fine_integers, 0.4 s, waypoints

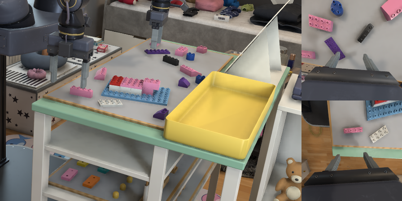R 391 -346 76, 0 0 -100, 99 14 0, 74. L 422 235 65, 0 0 -100, 16 -99 0, 74. Base. Camera 1007 -1461 545, -30 88 -37, 92 36 12
39122,-34572,7585,-20606,-23683,-55,7361,42187,23527,6452,31298,2566,38,7360,0,0,0

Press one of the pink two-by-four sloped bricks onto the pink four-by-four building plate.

39118,-34577,7585,-20609,-23686,-56,7361,36682,39074,5828,31361,1832,38,7360,2,-3,0
